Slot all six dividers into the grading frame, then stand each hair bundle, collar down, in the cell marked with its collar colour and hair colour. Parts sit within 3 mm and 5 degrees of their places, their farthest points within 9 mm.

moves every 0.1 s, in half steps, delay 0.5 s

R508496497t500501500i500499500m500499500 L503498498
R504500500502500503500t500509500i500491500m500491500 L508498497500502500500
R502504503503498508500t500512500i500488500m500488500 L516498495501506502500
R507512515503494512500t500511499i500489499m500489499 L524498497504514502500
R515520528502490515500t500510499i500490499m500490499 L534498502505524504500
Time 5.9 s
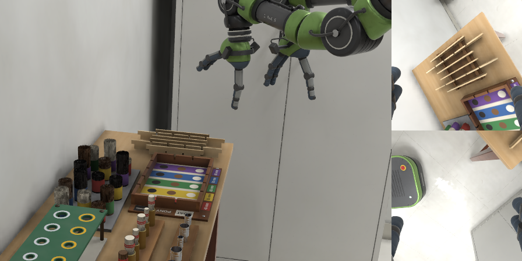C521 R567611641500600500434500575126t500425646i512574647m488574647e632530621 L519611638469588536558548434126t500575645i512426647m488426647e584556564

R524526542502484518500t500511500i500489500m500489500 L542496507508532505500
R530530552503480520500t500512500i500488500m500488500 L550496512507540507500
R536530558504476521500t500512500i500488500m500488500 L554498511508544509500
R539530558506476522500t500512500i500488500m500488500 L560498510508548509500
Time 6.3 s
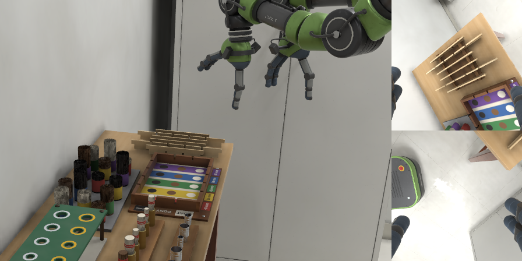C521 R566612641498600501434498575111t500435646i512563647m488563647e633532621 L520611638469588537556548433126t500575645i512426647m488426647e584556564

R540528557506476522500t500502500i500499500m500499500 L561498507508548509500
R541528555508474521500t500509500i500493500m500493500 L562498502507548507500
R544526553508474521500t500504500i500496500m500496500 L562498497507548507500
R548524550509474518500t500505500i500495500m500495500 L562498494505548509500
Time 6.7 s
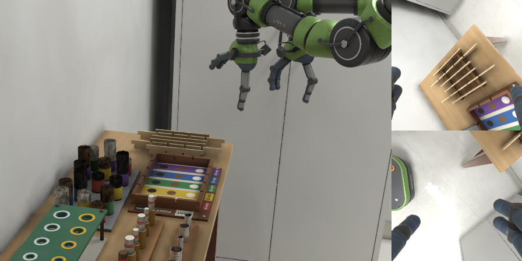C521 R569616648488599501428491569084t500449645i512550647m488550647e638539622 L526610639474585545542552426126t500575645i512426647m488426647e588561561

R551520548511474517500t500508499i500493500m500493500 L563498492505548511500
R553512547511474517500t500518496i500487498m500487498 L564498489505548511500
R558508544511474514500t500499500i500500499m500500499 L564498486505548511500
R562502539510472513500i500504500m500504500 L564496482502548511500
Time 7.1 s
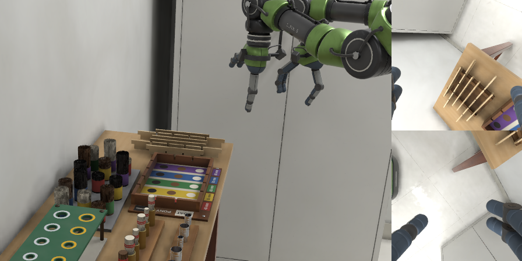C521 R575621658476597502421479558067t500458646i512542647m488542647e647549624 L536610641484582555518557420126t500575645i512426647m488426647e594565556

R566500534512472512500 L563498480502548511500
R568496531512472512500i500503501m500503501 L562498475500548512500
R572494529512472509500 L561498474500550512500
R574492525513472506500 L561498469501548513500
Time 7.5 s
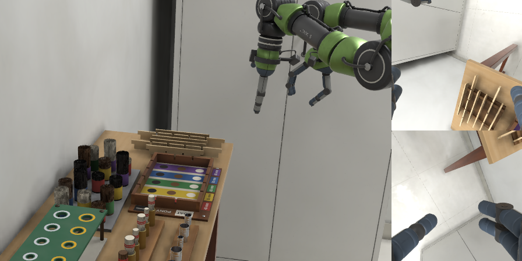C521 R583624667465594503415467542044t500471644i512532646m488532646e659558623 L548610639496580560490560421126t500575645i512426647m488426647e601571550

R576490521512472504500 L559498466498548513500
R579488517512472504500 L558498461498548513500
R582484515513472502500 L556496461497548514500
R586482513513472502500 L555498459498548515500
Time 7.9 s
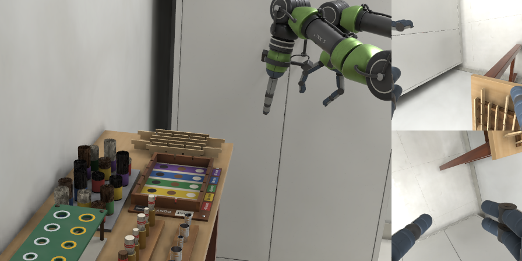C521 R592624672459591502413460528060t500461645i512538646m488538646e666564622 L557610636506579561468559426126t500575645i512426647m488426647e605573546

R588480509513474499500 L553498456498548515500
R590480505512474497500 L550498452496548517500
R592476500511472495500 L548496452495546515500
R593474499511472495500 L547498450493546516500
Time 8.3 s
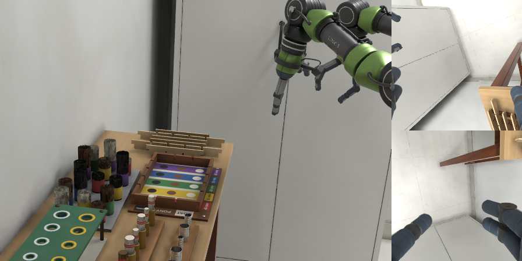C521 R605623676456590502411456511060t500461645i512538647m488538647e676569619 L566610631517581557445555438126t500575645i512426647m488426647e611576540

R596472495512472493500 L543498448493546516500
R596472492511474491500 L541498444494546518500
R598468487512474488500 L538496444494546518500
R598464484512474488500 L535496443493546519500
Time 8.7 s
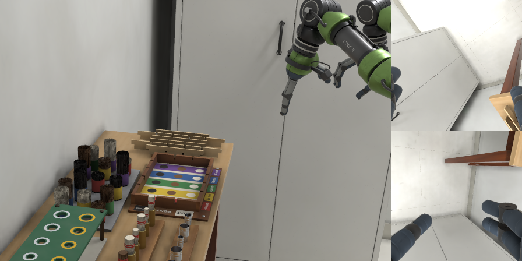C521 R619620678456590501410456494060t500461645i512538647m488538647e685574614 L575610624524583550425549454126t500575645i512426647m488426647e616578533

R601464480510474486500 L532498442491546520500
R602464479509476485500 L530498442491546520500
R605472475508476483500 L527498441491544520500
R604480474508476483500 L523496439489544521500
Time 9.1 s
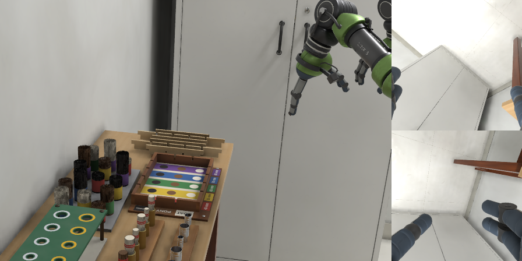C521 R636615677460592500411461476060t500461645i512538647m488538647e695578606 L582609614528588539411538477126t500575645i512426647m488426647e621580524

R605490468506476482500 L520498438489544521500
R606494465506476480500 L518498437489544521500
R606496463505478478500 L514498439488544522500
R604496459505478478500 L512498439489542523500
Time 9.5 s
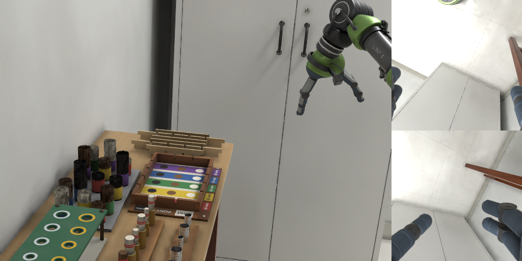C521 R651610674466594500413469463060t500461645i512538647m488538647e700579601 L587609606527592529404529497126t500575645i512426647m488426647e625580518

R605496456504480476500 L508498441489542523500
R604496455504480476500 L507498439487542525500
R598496453501482476500 L503498444489538523500
R592498455500484477500 L501498448489536523500
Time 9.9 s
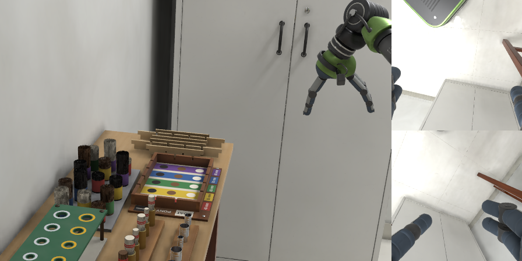C521 R668608670476597500416479450060t500461645i512538647m488538647e707580592 L590609596521596517403518519126t500575645i512426647m488426647e629580509

R573498462500488481500 L500498458490528518500
R553498472500492486500 L500498469492520514500
R532498483501494490500 L500498481495512508500
hold
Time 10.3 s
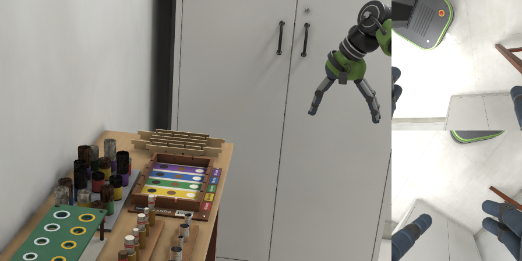C521 R687608662490599500421492439060t500461645i512538647m488538647e714580578 L591609585509599506410506543126t500575645i512426647m488426647e633578498

R507500496
hold
hold
hold
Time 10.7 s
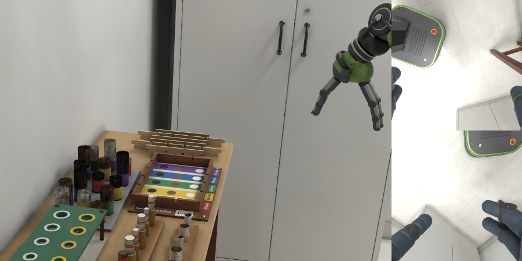C521 R697607657499600500424499435060t500461645i512538647m488538647e717578570 L591609579501600500416500555126t500575645i512426647m488426647e635577492

hold
R501500497
hold
L502500499
hold
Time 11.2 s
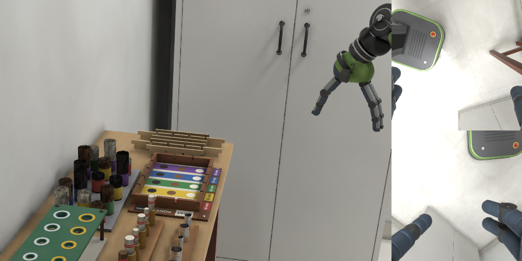C521 R698607656500600500425500434060t500461645i512538647m488538647e717578569 L591609579500600500417500556126t500575645i512426647m488426647e635577492

hold
B501500501
B505503505
B512507514
R497498499 B521513524
L493502500 B530518534
B537523542
B543527550
B549530557
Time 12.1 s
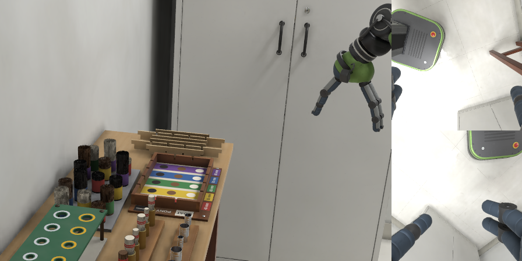C521 R697607656500600500425500434060t500461645i512538647m488538647e716578570 L590609579500600500417500555126t500575645i512426647m488426647e634577492

B553534562
B556536566
B558538569
B559538570
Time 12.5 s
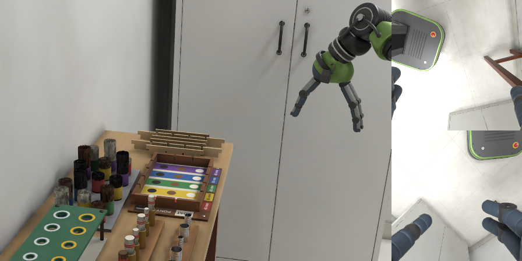C521 R674607661500600500432500427060t500461645i512538647m488538647e700578577 L575608574500600500412500547126t500575645i512426647m488426647e626577492

B559539570
B558538568
B556536566
B552533561
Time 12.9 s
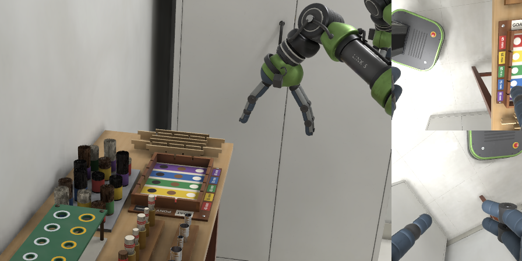C521 R626607665500600500446500416060t500461645i512538647m488538647e668578586 L544609562500600500405500531126t500575645i512426647m488426647e610577489

B547530555
B541526548
B535521541
B527516532
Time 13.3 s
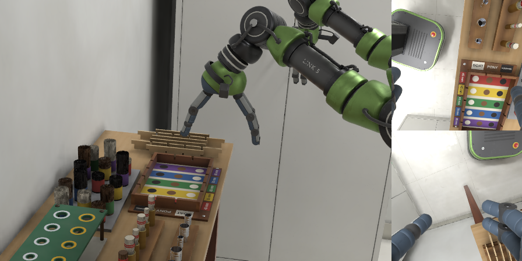C521 R566607657501600500466500406060t500461645i512538647m488538647e620578589 L509609537500600500400501508126t500575645i512426647m488426647e588577481

B519511522
B511506512
hold
hold
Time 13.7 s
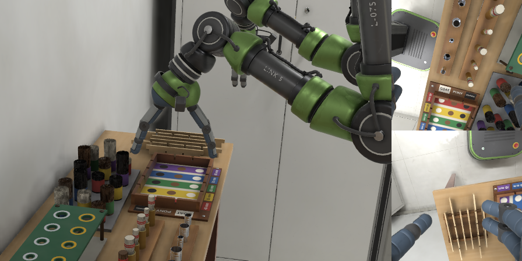C521 R527607643501600500481500402060t500461645i512538647m488538647e593578585 L489609516501600500400501493126t500575645i512426647m488426647e578577473

L504498503
hold
hold
hold
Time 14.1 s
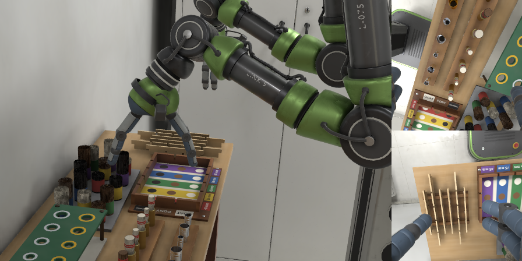C521 R513607636501600500487500401060t500461645i512538647m488538647e585578584 L483609508501600500401501487126t500575645i512426647m488426647e574577471

hold
hold
hold
E499500
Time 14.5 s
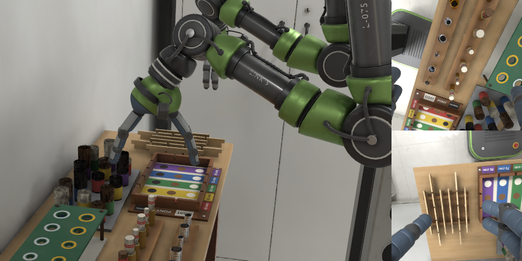C521 R514607637500600500487500401060t500461645i512538647m488538647e585578584 L484609508500600500401500487126t500575645i512426647m488426647e574577471

E484504
E455512
E423521
E401527
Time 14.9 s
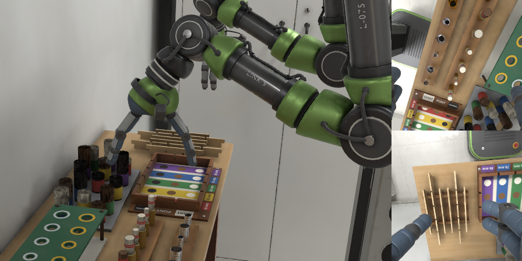C521 R513607637500600500487500401060t500461645i512538647m488538647e585578584 L483609508500600500401500487126t500575645i512426647m488426647e574577471

E398527
E416522
E448514
hold
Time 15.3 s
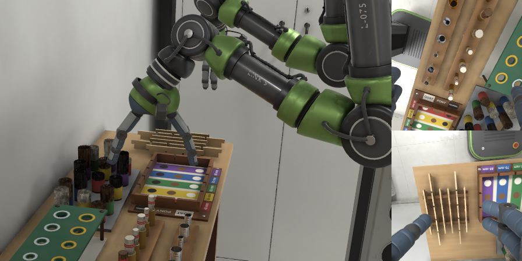C521 R514607637500600500487500401060t500461645i512538647m488538647e585578584 L484609508500600500401500487126t500575645i512426647m488426647e574577471

hold
hold
hold
hold
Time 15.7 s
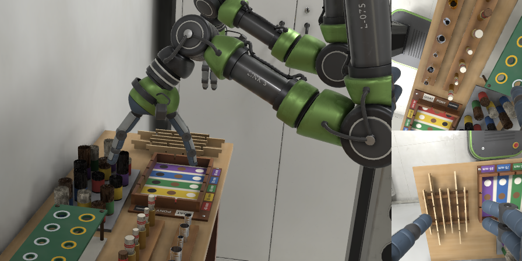C521 R514607637500600500487500401060t500461645i512538647m488538647e585578584 L484609508500600500401500487126t500575645i512426647m488426647e574577471

hold
R490520502498500501500t500506500i500494500m500494500
R478544505t500512500i500488500m500488500
R460578508496502502500t500512500i500488500m500488500
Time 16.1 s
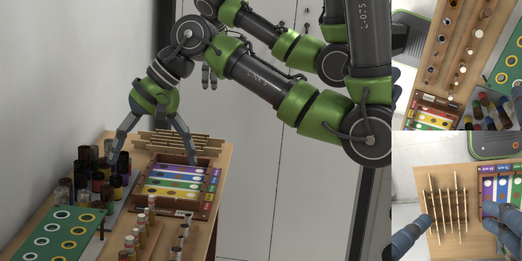C521 R514607637500600500487500401060t500461645i512538647m488538647e585578584 L484609508500600500401500487126t500575645i512426647m488426647e574577471

R448602510494502500500t500512500i500488500m500488500
R438618512492502501500t500512500i500487500m500487500
R434624514492502501500t500512500i500487500m500487500
R434626514493502503500t500504499i500496499m500496499
R438622512493502503500t500512495i500490496m500490496
R448604510t500503499i500497499m500497499
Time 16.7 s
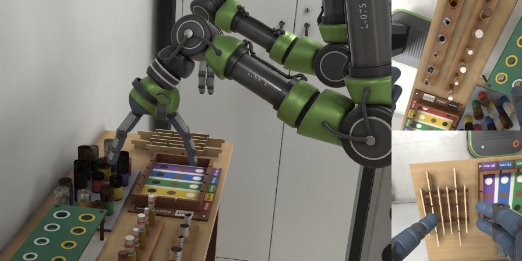C521 R510615638500600499486499401038t500472645i512527647m488527647e582579585 L484609508500600500401500487126t500575645i512426647m488426647e574577471

R460580508496500502500t500510497i500491498m500491498
R476550505t500515493i500487495m500487495
R490524502499500503500t500496503i500502502m500502502
Rt500491505
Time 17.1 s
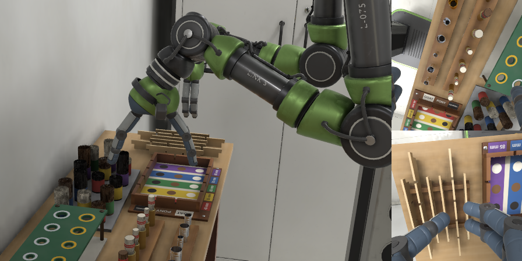C521 R500633640500600494485494401016t500483645i512516647m488516647e575580589 L483609508500600500401500487126t500575645i512426647m488426647e574577471

hold
hold
hold
R502512499
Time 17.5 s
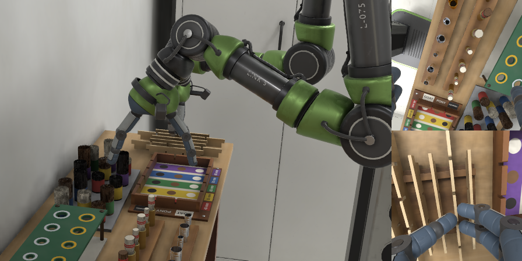C521 R492648641499600491485491401000t500496640i512505643m488505643e567580592 L483609508500600500401500487126t500575645i512426647m488426647e574577471

R503528497
R503536497
R503536497
hold
